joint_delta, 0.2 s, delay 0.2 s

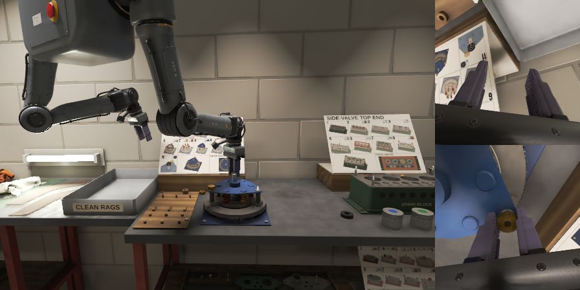R joints 7 1 0 80 -13 -87 38, 471 -236 116, 0 0 -100, 42 91 0, 26. L joints -17 11 -20 128 36 -89 -21, 365 198 259, 32 -5 -95, 14 99 0, 52. Torso joints 672. Base. Camera -397 -722 419, 82 54 -18, 55 -84 -2

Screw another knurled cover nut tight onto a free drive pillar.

R498484467502748500774474 B500500500
